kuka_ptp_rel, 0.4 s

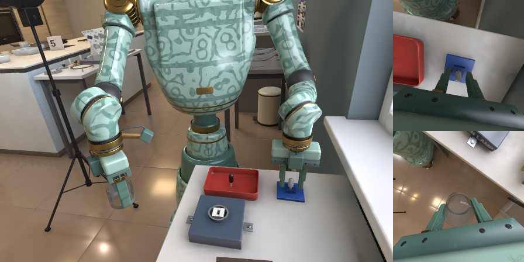R joints 39 14 -20 80 152 137 -153, 519 -231 110, 0 1 -100, 88 48 1, 57. L joints 28 16 -28 87 68 -124 51, 454 200 35, -1 0 -100, 32 95 0, 36. Torso joints 374. Base. Camera 979 -44 490, -89 0 -46, 5 100 -9

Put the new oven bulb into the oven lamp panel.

R: GRIP(49.7)
L: PTP_REL {A1 0.12, A2 -0.05, A3 0.01, A4 -0.12, A5 0.10, A6 -0.16, A7 0.04}
L: GRIP(14.4)
